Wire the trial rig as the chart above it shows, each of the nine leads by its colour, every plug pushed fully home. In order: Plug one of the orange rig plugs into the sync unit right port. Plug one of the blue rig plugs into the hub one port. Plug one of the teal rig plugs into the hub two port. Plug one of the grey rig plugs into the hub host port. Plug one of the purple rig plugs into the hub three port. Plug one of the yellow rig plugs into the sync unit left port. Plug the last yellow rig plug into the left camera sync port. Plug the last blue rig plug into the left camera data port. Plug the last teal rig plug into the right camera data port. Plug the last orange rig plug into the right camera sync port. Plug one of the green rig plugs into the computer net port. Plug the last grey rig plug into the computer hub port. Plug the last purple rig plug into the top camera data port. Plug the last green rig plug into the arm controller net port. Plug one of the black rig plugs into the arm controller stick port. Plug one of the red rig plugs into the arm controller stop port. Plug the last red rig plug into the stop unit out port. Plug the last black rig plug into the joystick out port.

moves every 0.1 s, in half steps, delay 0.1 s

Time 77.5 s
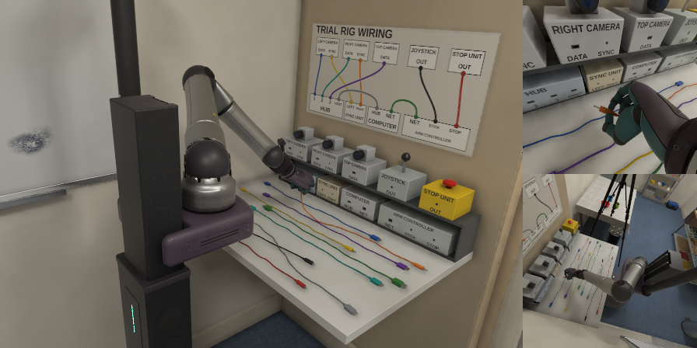C522 R541657605504586551600501492000t517536606i519556609m506545563r490543556l478542551e451552561

R519492475500550500500t502514492i503486490m500500499r500501499l500501500
R520492473500550500500t502511494i502489493
R519492475500550500500
R519492475500550500500e520492502
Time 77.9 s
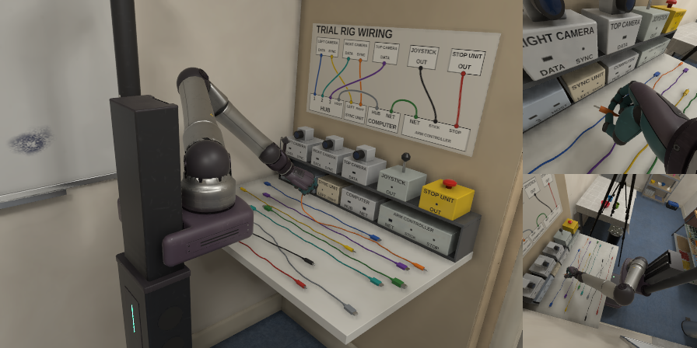C522 R545655601518586549594500465000t518536606i519556608m506545562r490544555l478542550e448553561

R519492475500550500500e532486502
R525496478500550500500e546488505
R532502484500550500500e557498509
R543516498500546500500e574512517
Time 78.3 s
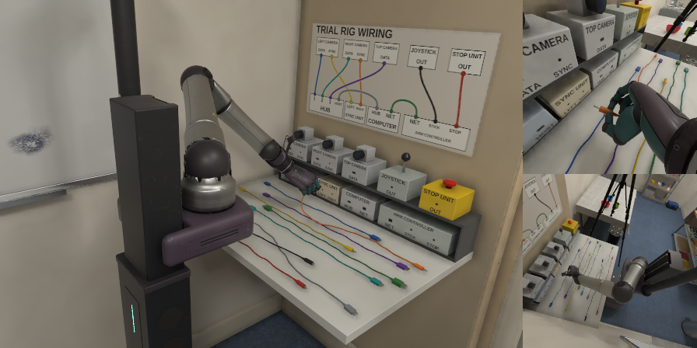C522 R549654598530586542581500441000t518535606i519556609m506545562r490544555l478542550e452551561

R554532515500538500500e593528522
R558542526500526500500e597536523
R555544531e590538520
R544536527500506500500e573534514
